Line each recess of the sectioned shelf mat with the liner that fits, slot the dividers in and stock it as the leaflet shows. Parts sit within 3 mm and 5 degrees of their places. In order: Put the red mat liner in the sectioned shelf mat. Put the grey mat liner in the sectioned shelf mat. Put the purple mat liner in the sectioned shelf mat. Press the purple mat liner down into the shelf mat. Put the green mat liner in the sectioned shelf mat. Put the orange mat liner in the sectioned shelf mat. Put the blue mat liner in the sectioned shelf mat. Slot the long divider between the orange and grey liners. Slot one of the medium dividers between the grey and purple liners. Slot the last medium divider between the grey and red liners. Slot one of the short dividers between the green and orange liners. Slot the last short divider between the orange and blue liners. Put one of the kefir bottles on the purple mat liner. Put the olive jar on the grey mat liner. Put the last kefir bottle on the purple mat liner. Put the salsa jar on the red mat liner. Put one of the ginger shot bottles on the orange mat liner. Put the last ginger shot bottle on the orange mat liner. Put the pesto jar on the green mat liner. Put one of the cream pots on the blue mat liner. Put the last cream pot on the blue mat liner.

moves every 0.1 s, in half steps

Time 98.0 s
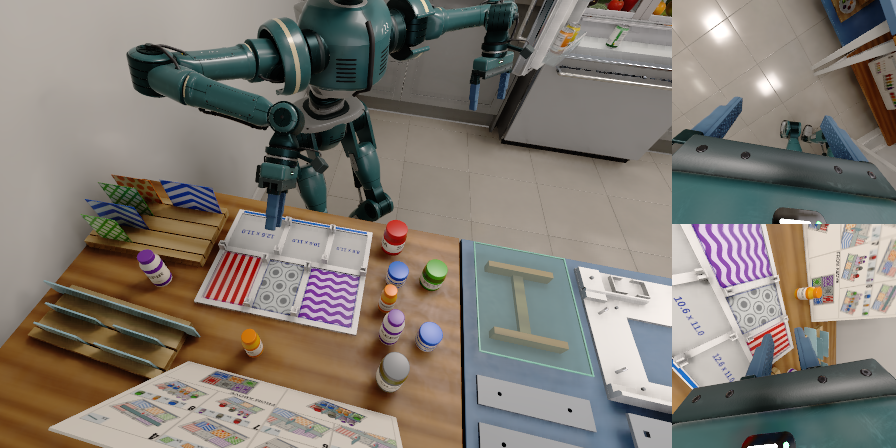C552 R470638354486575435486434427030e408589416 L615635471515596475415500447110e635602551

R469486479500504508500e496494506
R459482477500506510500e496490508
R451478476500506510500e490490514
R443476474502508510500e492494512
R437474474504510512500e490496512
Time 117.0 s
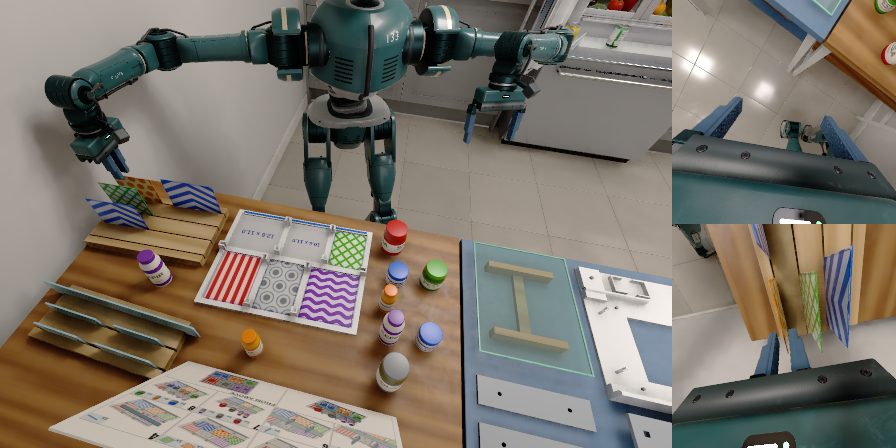C552 R370650401500600499482499402013e388605474 L603635427504596471401500488110e655602492

R500540500
R500532500
R500518500
hold
hold
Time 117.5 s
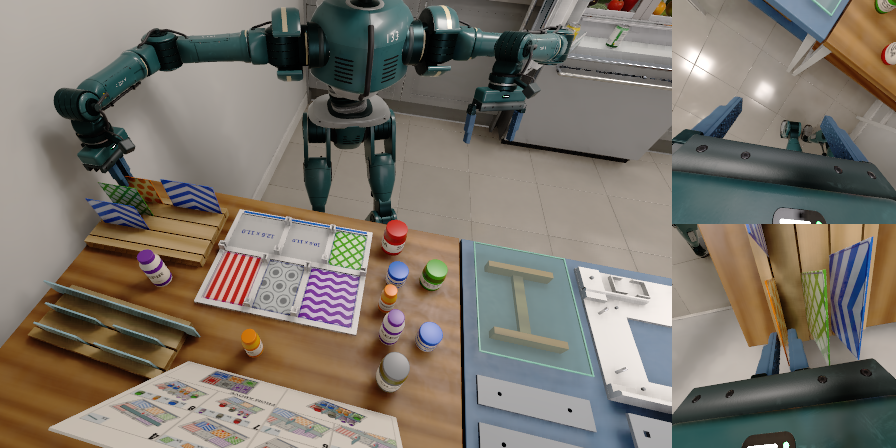C552 R370655401500600499482499402013e388605475 L603635427504596471401500488110e655602492

R500500500500500500487
hold
hold
hold
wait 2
R500494500
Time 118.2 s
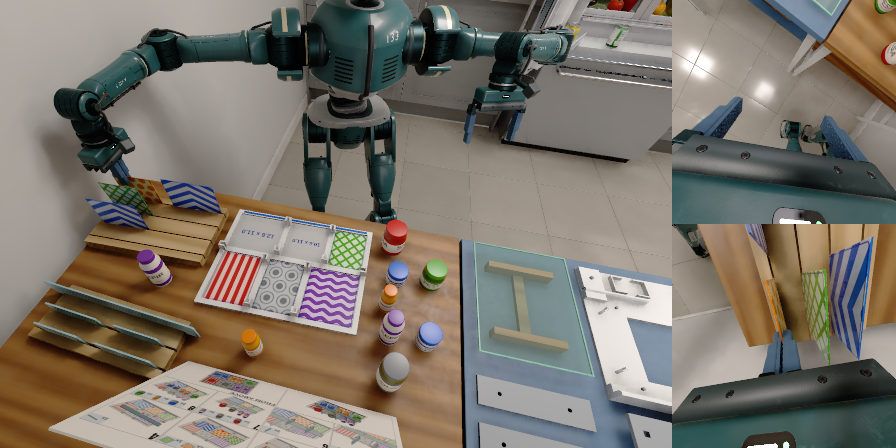C552 R370655401500600499482499402001e388605475 L603635427504596471401500488110e655602492

R500486500
R502470499
R500456500
R500446500
R499442498
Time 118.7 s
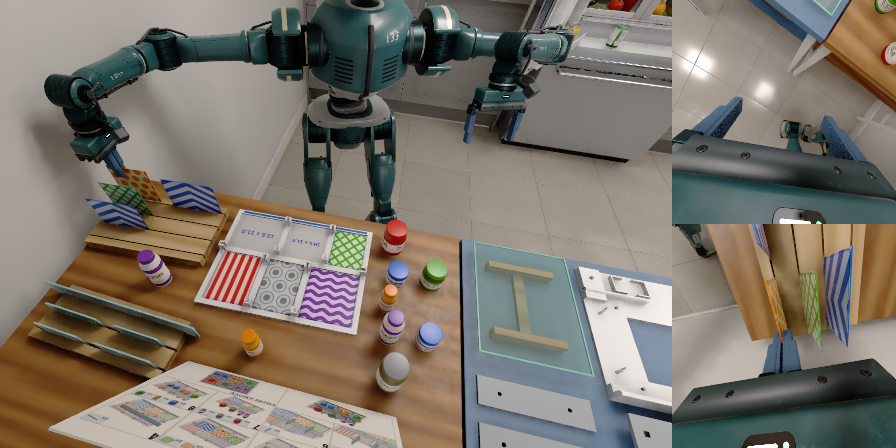C552 R370646402500600499482499402001e388605474 L603635427504596471401500488110e655602492

R499428498496500502500
R503416496492500502500
R513414495487500502500
R531424491486502503500
R563450486481502503500
